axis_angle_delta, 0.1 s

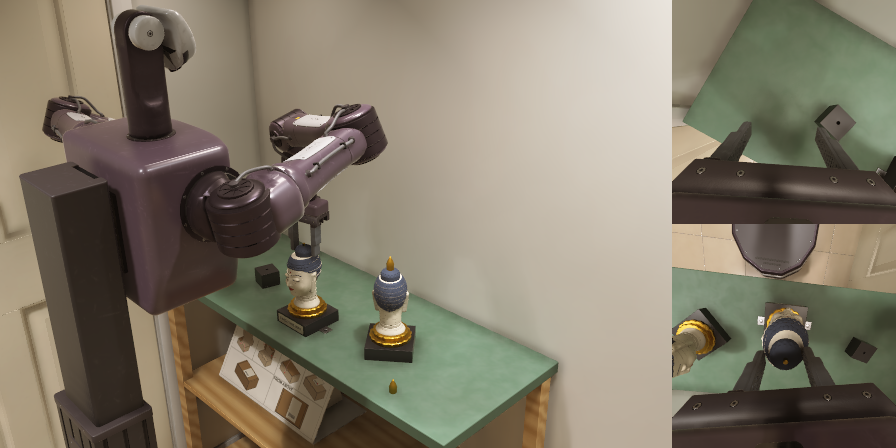R 447 105 194, 0 0 -100, -21 98 0, 49. L 429 411 114, 31 14 -94, 43 -90 0, 85. Base. Camera -513 -1117 948, 60 69 -41, 75 -66 -3

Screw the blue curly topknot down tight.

right position: 0.0 0.1 -0.1; rotation: 0.00 0.01 1.00 10.2
left position: 0.0 0.1 0.0
base: 0.0 0.0 0.0
